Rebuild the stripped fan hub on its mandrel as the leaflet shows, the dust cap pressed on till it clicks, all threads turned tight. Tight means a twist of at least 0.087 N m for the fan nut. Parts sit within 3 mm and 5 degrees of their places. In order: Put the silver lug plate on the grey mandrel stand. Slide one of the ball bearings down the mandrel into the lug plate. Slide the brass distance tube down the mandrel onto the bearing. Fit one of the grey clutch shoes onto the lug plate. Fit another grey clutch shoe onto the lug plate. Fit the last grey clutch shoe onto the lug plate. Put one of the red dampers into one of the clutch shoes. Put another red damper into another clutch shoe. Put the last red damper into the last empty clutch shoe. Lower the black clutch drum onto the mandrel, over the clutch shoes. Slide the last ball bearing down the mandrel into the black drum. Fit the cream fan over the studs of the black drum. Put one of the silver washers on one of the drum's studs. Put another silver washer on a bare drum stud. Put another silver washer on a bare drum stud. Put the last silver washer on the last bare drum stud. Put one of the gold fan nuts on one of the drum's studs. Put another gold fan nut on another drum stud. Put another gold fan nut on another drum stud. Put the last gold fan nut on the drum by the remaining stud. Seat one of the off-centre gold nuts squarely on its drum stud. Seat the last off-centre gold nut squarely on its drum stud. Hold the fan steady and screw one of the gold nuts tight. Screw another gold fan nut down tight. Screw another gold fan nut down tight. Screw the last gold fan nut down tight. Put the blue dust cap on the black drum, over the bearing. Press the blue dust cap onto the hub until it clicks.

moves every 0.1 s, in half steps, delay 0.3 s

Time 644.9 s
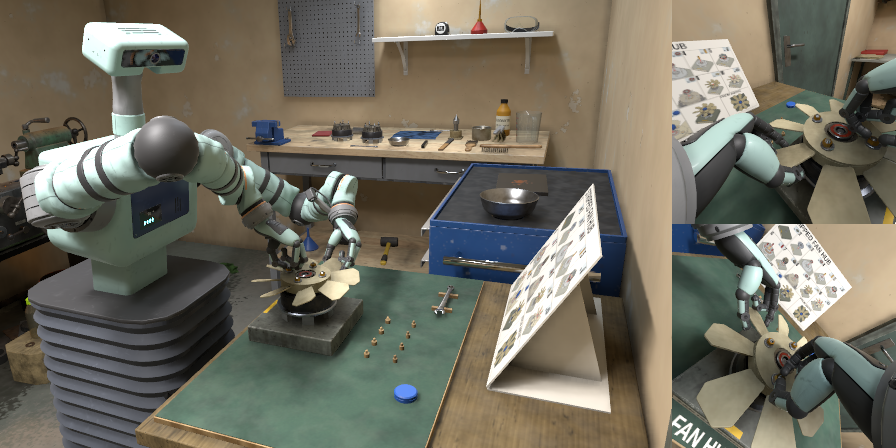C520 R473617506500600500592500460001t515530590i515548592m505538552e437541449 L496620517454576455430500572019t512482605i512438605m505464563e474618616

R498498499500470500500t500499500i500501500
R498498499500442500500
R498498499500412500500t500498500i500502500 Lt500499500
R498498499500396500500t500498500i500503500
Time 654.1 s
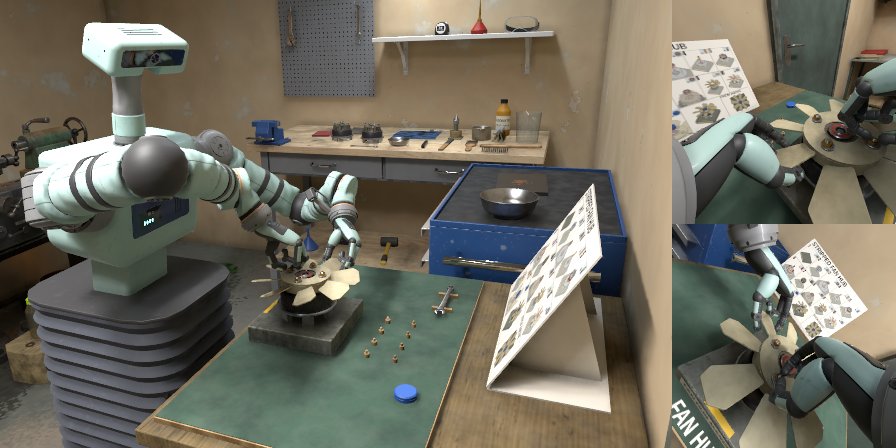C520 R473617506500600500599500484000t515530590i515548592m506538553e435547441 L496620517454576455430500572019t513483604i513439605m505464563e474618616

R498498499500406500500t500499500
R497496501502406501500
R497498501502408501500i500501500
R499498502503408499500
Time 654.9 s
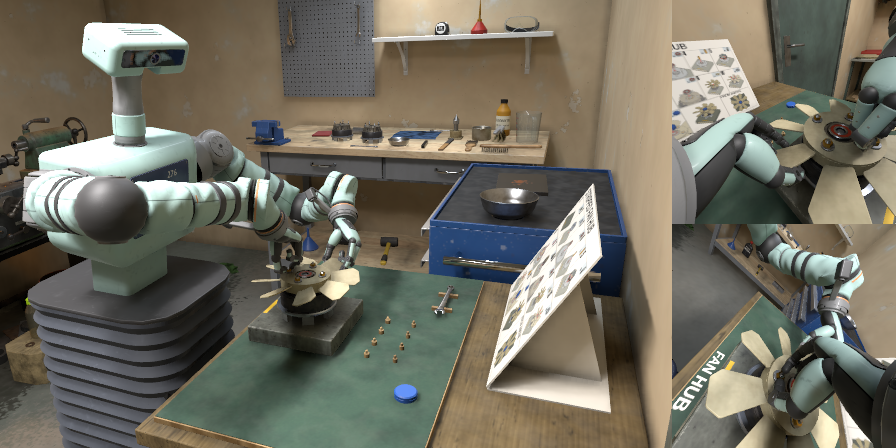C520 R473617506500600499552501585004t515528590i515552592m506538553e424557426 L496620517454576455430500572019t513483604i513439606m505464563e474618616

R496498502500406500500
R496498502500426500500
R497498501500464500500
R497498501498490499500
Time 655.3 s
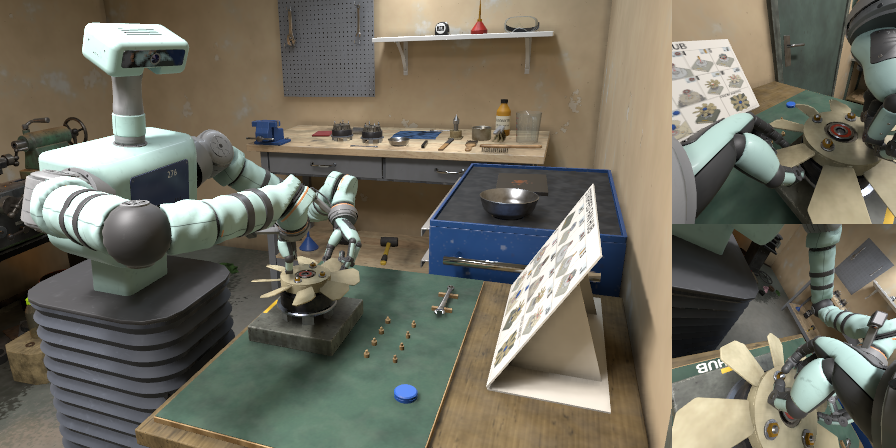C520 R474617506500600500484500599004t515528590i515553592m506538553e430567431 L496620517454576455430500572019t513483605i513439605m505464563e474618616

hold
Rt500499500i500501500m500500501 Li500503500
R498498499t500504501i501495500m500499509
R500500500
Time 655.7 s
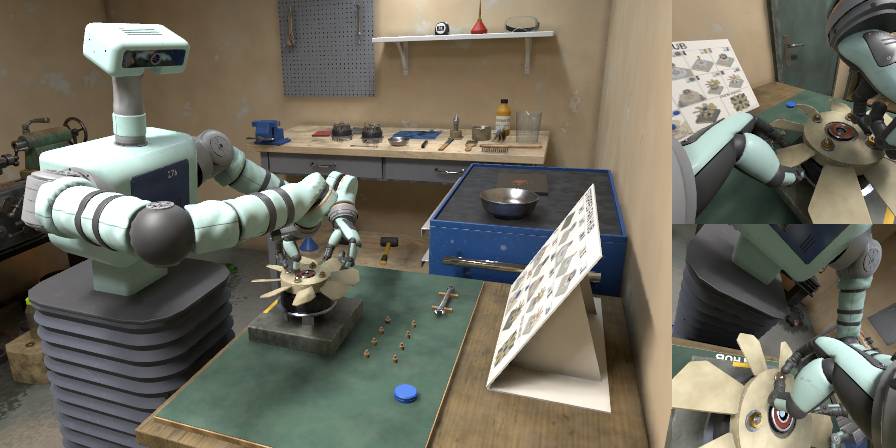C520 R474617506500600501451499587004t515528590i515552592m506538553e435570437 L496620517454576455430500572019t513483605i513439605m505464563e474618616

R500502500500502500500t500504500i500497500
R498502499500508500500t499501500i499501500
R499502497500514500500t500504497i500494497
R499502497500520500500t501511493i502488493m500500497
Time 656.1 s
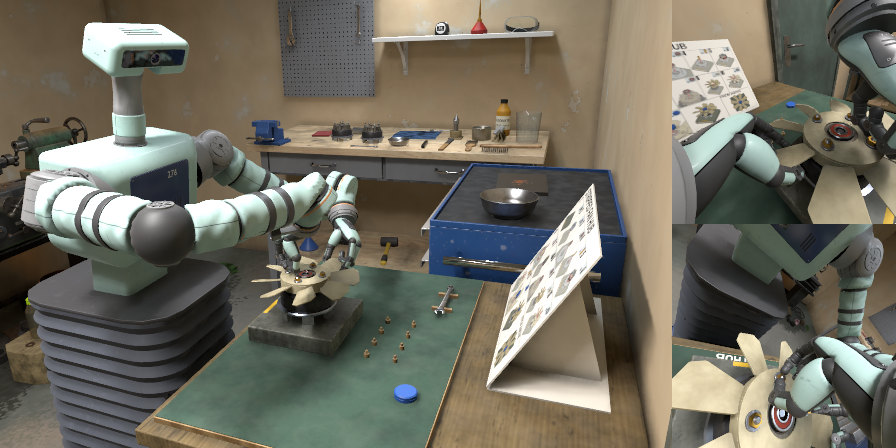C520 R474617507500600500451500587000t515530591i516550592m506536560e436570437 L496620517454576455430500572019t513482605i512438605m505464563e474618616

R498502499500528500500t503516489i504483489 Lt499498499
R499502497500540500500t502516490e478492475
R498500496500548500500m500500497 Lt499499500
R499500497500552500500i503483490 Li501504499
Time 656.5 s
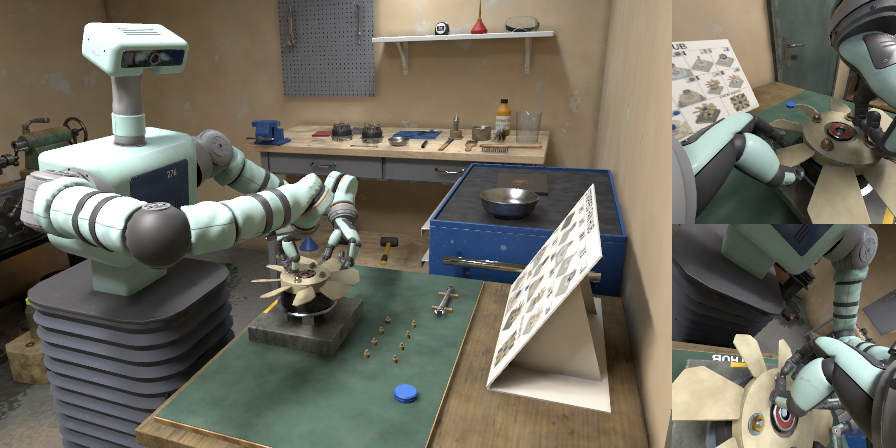C520 R474617507500600500460500592000t515531590i516549591m506537562e434570435 L496620517454576455430500572019t513482605i512438606m505464563e474618616

R499500497500554500500t503516490m500500497
R499500497500554500500
R499500497501552498500m500500497
R499502497501552498500 Lt500498500
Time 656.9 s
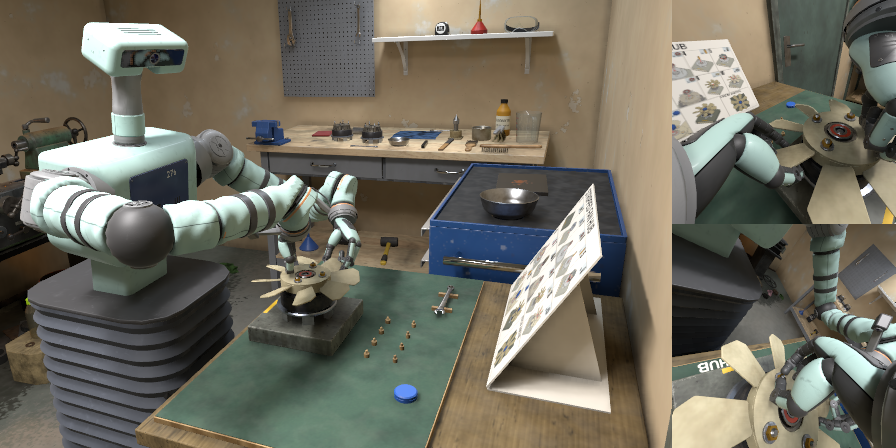C520 R474617506500600500493500600000t514531590i515549591m506537558e429567430 L496620517454576455430500572019t512482604i513438605m505464563e474618616

R499502497500552500500
R499502497500552500500m500501498e491460499
R499502497500552500500
R499502497500552500500 Lt501498499
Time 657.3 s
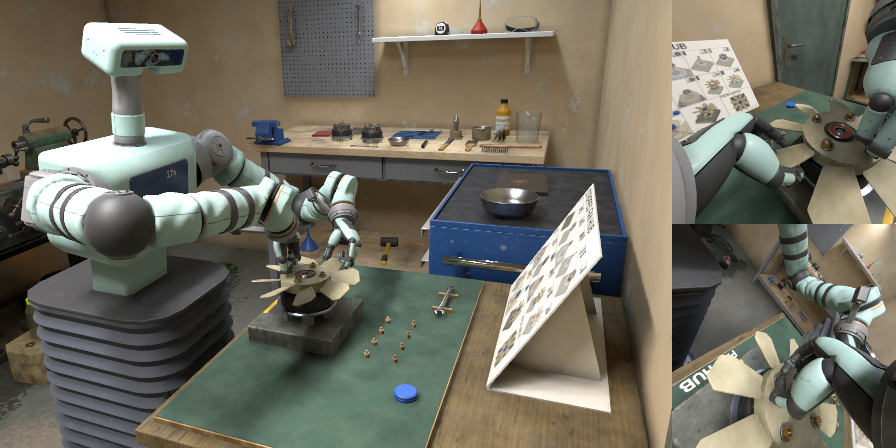C520 R474617506500600500533500594000t515531590i516549592m506537554e425561426 L496620517454576455430500572019t512483605i513439605m505464563e474618616

R500502496500552500500 Li500504499
R500502496500554500500
R500502496501554498500 Lt500499500
R500500496501552498500
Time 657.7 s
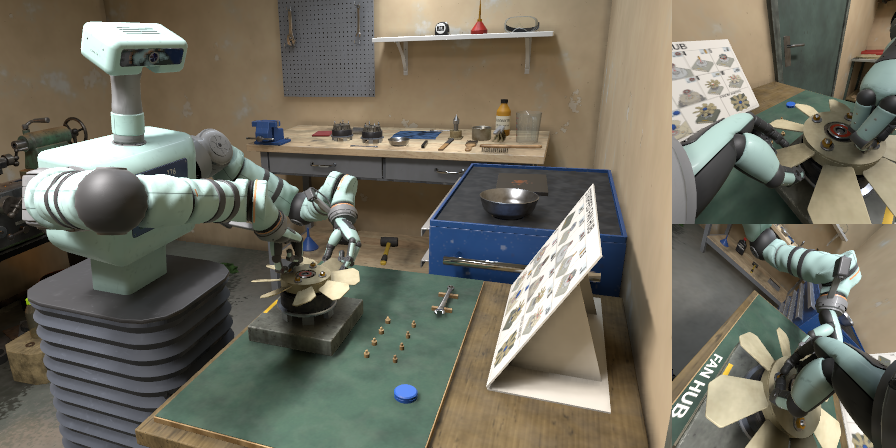C520 R473617506500600500567501575000t514531590i516549592m506538553e424553427 L496620517454576455430500572019t512483605i513438605m505464563e474617616

R500500496500552500500 Li500503500
R499500497500554500500
R499500497500544500500
R499500497500522500500
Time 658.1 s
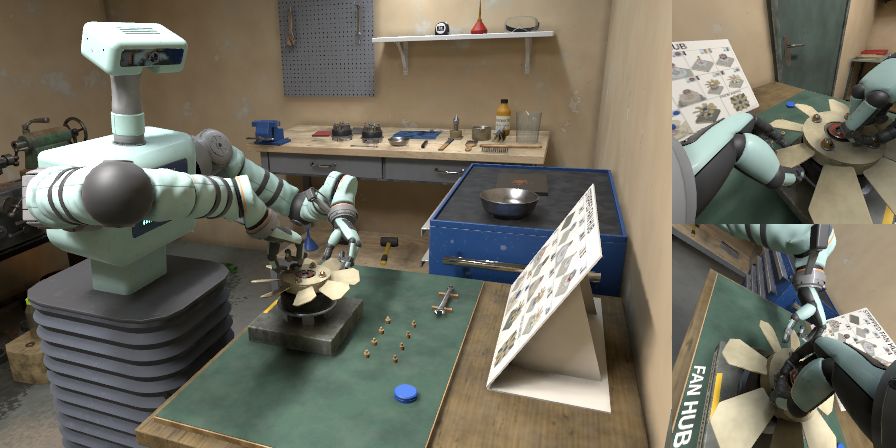C520 R473617506500600500590500543000t514530590i516549592m506538553e426552429 L496620517454576455430500572019t513483604i513439605m505464563e474617616

hold
hold
R499496494t503514491i502487492
R497492493500500500500t502506497i501495497
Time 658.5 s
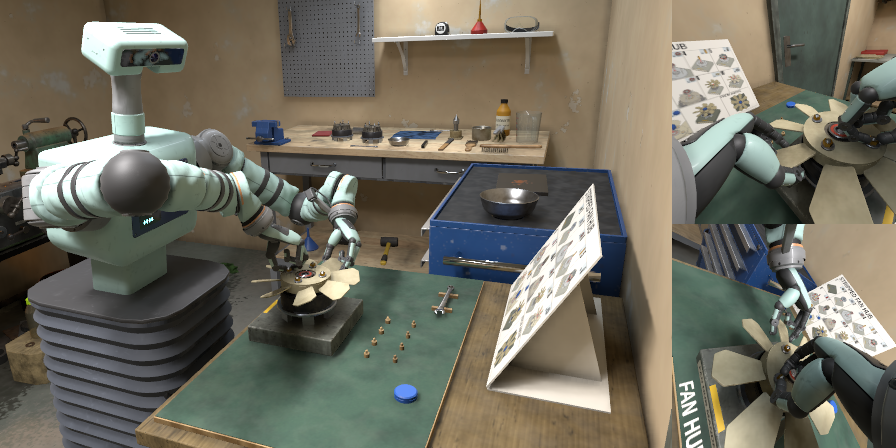C520 R473617506500600500599500515001t513530591i516548592m506538553e430550434 L496620517454576455430500572020t513483604i513439605m505464563e474617616

R498492496498486499500t500499500i500501500 Lt499497500
R498494496501472498500
R497496498501470498500t499497500i499502500
R497498501500474500500t499496500i499503500 Li500503500
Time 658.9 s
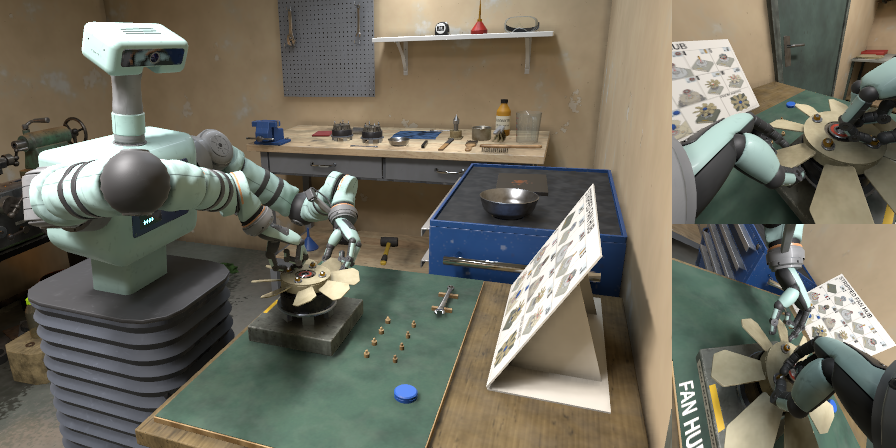C520 R473617506499600500599501515000t514530591i516549592m506538553e430550434 L496620517454576455430500572020t513483604i513439605m505464563e474617616

R497500501500484500500t500498500
Rt500499500i500502500
Rt501500500i500501500m500499504
Rm500498506
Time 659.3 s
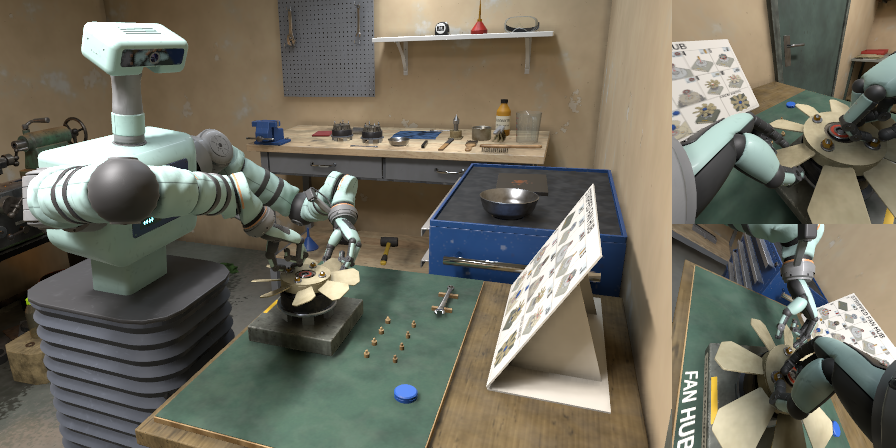C520 R473617505500600500593500536004t513528591i515550592m506538553e427551430 L496620517454576455430500572019t512483604i513439605m505464563e474617616

Rt501500500m500499507
Rm500500505
Rm500501504
R496496502
